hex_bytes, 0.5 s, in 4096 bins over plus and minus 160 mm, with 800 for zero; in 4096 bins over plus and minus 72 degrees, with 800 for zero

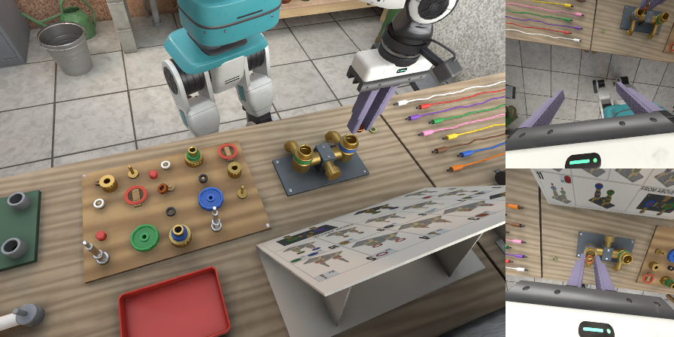R 248 445 419, 0 100 0, -95 0 -31, 21. L 321 250 745, 0 100 0, -82 0 -57, 128. Base. Camera 1429, 5 83 56, 100 -6 0

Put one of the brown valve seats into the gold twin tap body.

7FF82693E800800800FF2800800800800800800000800800800
